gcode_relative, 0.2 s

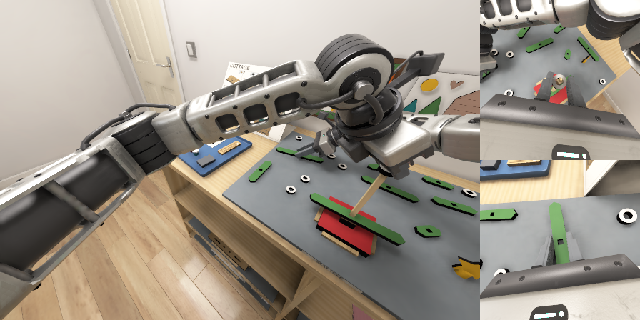R 629 -226 29, 31 64 -71, 90 -43 0, 25. L 341 -262 215, 8 -70 -71, -99 -11 0, 27. Base. Head 1 39. Camera 125 1 400, 77 1 -63, 1 -100 0

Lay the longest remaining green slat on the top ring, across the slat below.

T1 G91 G1 X-0.2 Y0.4 Z0.2 A0.0 B0.0 C0.0 S0.1
T2 G91 G1 X-0.3 Y0.0 Z-35.6 A0.0 B0.0 C0.0 S17.0
